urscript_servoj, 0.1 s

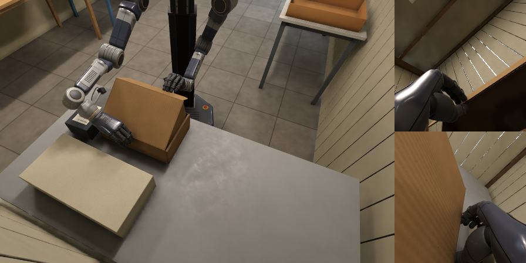R joints 21 64 -15 27 65 -82 -83, 671 -222 873, 11 24 -97, 40 88 26, 58, tips 12 9 124, 18 81 125, 4 84 125, -12 84 121, -27 87 110. L joints 59 -20 -75 79 -21 56 1, 469 -54 957, 93 -36 6, 5 -3 -100, 3, tips 14 -38 125, 21 -55 125, 4 -57 126, -13 -54 123, -27 -52 109. Torso joints 552. Base. Camera 1189 62 1642, -59 3 -81, 0 100 4
servoj([0.3657, 1.1158, -0.2690, 0.4767, 1.1412, -1.4252, -1.4524]) # right
rq_move(100) # right
set_thumb([0.012, 0.009, 0.124]) # right
set_index([0.018, 0.081, 0.125]) # right
set_middle([0.004, 0.084, 0.125]) # right
set_ring([-0.012, 0.084, 0.121]) # right
set_little([-0.027, 0.087, 0.110]) # right
servoj([1.0351, -0.3543, -1.3043, 1.3872, -0.3673, 0.9709, 0.0254]) # left
rq_move(247) # left
set_thumb([0.014, -0.038, 0.125]) # left
set_index([0.021, -0.055, 0.125]) # left
set_middle([0.004, -0.057, 0.126]) # left
set_ring([-0.013, -0.054, 0.123]) # left
set_little([-0.027, -0.052, 0.109]) # left
set_torso([0.552])
set_base([0.000, 0.000, 0.0000])

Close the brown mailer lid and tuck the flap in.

servoj([0.3628, 1.1089, -0.2713, 0.4869, 1.1418, -1.4313, -1.4504]) # right
rq_move(98) # right
set_thumb([0.015, 0.011, 0.125]) # right
set_index([0.021, 0.083, 0.125]) # right
set_ring([-0.012, 0.084, 0.122]) # right
servoj([1.0537, -0.3494, -1.3222, 1.3759, -0.3672, 0.9490, 0.0309]) # left
rq_move(255) # left
set_thumb([0.016, -0.056, 0.118]) # left
set_index([0.021, -0.049, 0.123]) # left
set_middle([0.005, -0.048, 0.124]) # left
set_ring([-0.012, -0.053, 0.122]) # left
set_little([-0.027, -0.051, 0.109]) # left
set_base([0.000, 0.000, 0.0003])
